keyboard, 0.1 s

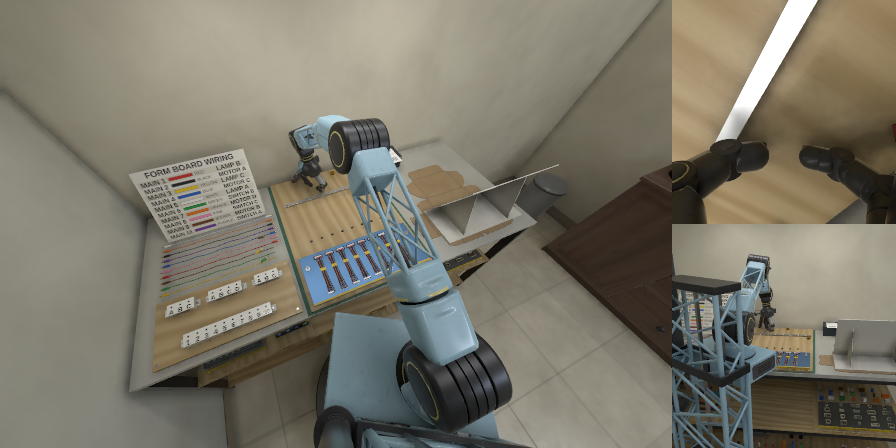R -107 804 818, 12 99 -1, -79 10 61, 27, tips 0 -26 158, 30 123 159, 0 24 160, -30 124 158. Base. Head 7 54. Camera 828, 0 81 59, 100 0 0

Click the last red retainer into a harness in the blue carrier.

> d4 s3
